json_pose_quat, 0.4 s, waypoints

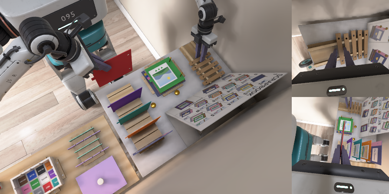R 347 18 298, 3 44 -90, 100 -5 0, 5. L 421 501 26, 30 -1 -96, 95 -6 30, 26. Base. Camera 664 -62 859, -25 22 -94, 57 82 4
{"right": {"position": [0.347, 0.018, 0.298], "rotation": [0.154, -0.708, -0.670, -0.164], "gripper": 0.005}, "left": {"position": [0.421, 0.501, 0.026], "rotation": [0.108, 0.719, 0.678, 0.104], "gripper": 0.026}, "base": [0.000, 0.000, 0.000]}

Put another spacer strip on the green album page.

{"right": {"gripper": 0.000}, "left": {"position": [0.417, 0.502, 0.025], "rotation": [0.082, 0.723, 0.682, 0.079]}}
